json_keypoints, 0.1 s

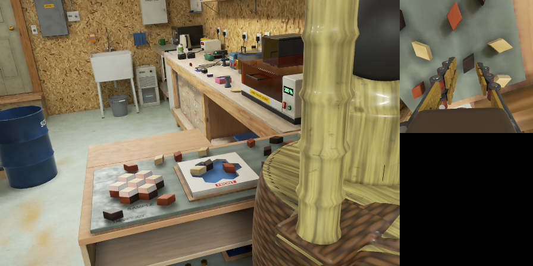R 484 -465 74, 0 0 -100, 80 -60 0, 38. Base. Camera -220 449 499, 80 -49 -35, -55 -83 -7
{"arm": {"points": [483.7, -465.1, 194.3, 460.4, -447.3, 74.4, 506.7, -481.8, 74.2]}, "base": [0.0, 0.0, 0.000]}

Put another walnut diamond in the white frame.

{"arm": {"points": [483.0, -473.4, 191.1, 459.3, -456.5, 71.1, 506.1, -490.5, 71.0]}, "base": [0.0, 0.1, 0.000]}
